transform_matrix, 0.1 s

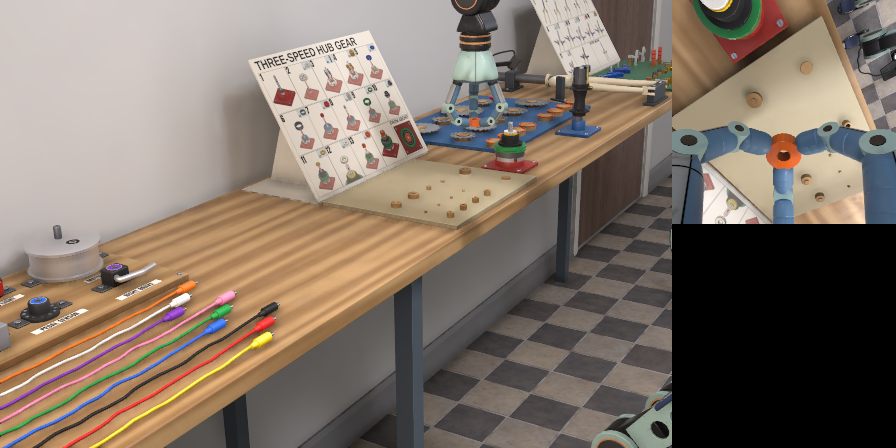R 466 55 117, 0 1 -100, -62 78 0, 22, tips 0 -20 131, 17 10 132, -16 8 132. Base. Camera -612 1503 551, 67 -66 -33, -71 -70 -4
matrix: -0.783 -0.622 0.002 0.466 -0.622 0.783 0.005 0.055 -0.005 0.003 -1.000 0.117; gripper: 0.022; thumb: 0.000 -0.020 0.131; index: 0.017 0.010 0.132; middle: -0.016 0.008 0.132
base: 0.000 0.000 0.000

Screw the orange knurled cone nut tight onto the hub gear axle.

matrix: -0.637 -0.771 0.001 0.469 -0.771 0.637 0.006 0.002 -0.005 0.003 -1.000 0.122; gripper: 0.007; thumb: 0.000 -0.014 0.128; index: 0.007 0.004 0.126; middle: -0.006 0.003 0.125
